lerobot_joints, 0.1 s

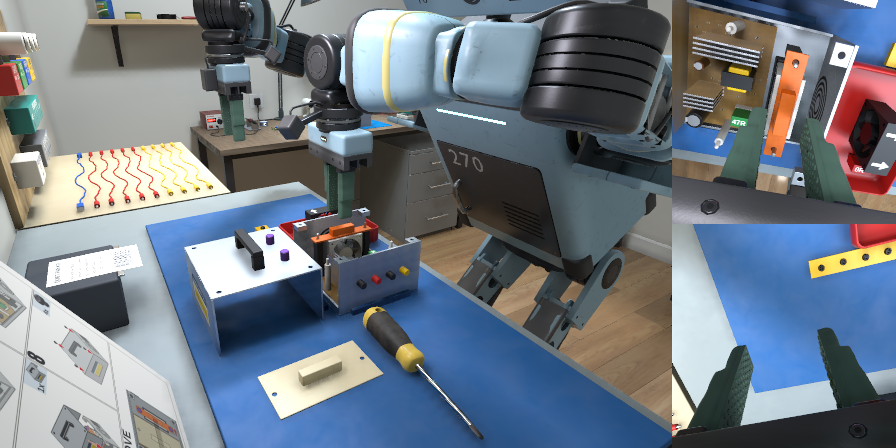R joints 138 38 -87 87 -76 105 -129, 547 -221 200, 0 0 -100, -1 100 0, 50. L joints 138 21 -95 100 -74 89 -102, 469 44 124, 0 0 -100, -1 -100 0, 27. Torso joints 357. Base. Camera 768 583 365, -44 -80 -40, -88 48 -1
{"right_j1.pos": 138.4, "right_j2.pos": 37.8, "right_j3.pos": -87.2, "right_j4.pos": 87.0, "right_j5.pos": -76.3, "right_j6.pos": 104.6, "right_j7.pos": -129.1, "right_grip.pos": 45, "left_j1.pos": 137.6, "left_j2.pos": 20.5, "left_j3.pos": -94.6, "left_j4.pos": 100.2, "left_j5.pos": -74.0, "left_j6.pos": 88.6, "left_j7.pos": -101.6, "left_grip.pos": 24, "t1.pos": 357.5, "forward.pos": 0.0, "left.pos": 0.0, "turn_left.pos": 0.0}

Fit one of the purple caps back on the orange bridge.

{"right_j1.pos": 138.3, "right_j2.pos": 37.8, "right_j3.pos": -87.3, "right_j4.pos": 86.9, "right_j5.pos": -76.4, "right_j6.pos": 104.5, "right_j7.pos": -129.2, "right_grip.pos": 45, "left_j1.pos": 138.4, "left_j2.pos": 18.9, "left_j3.pos": -93.5, "left_j4.pos": 91.8, "left_j5.pos": -73.0, "left_j6.pos": 91.7, "left_j7.pos": -107.3, "left_grip.pos": 24, "t1.pos": 357.8, "forward.pos": 0.0, "left.pos": 0.1, "turn_left.pos": 0.0}
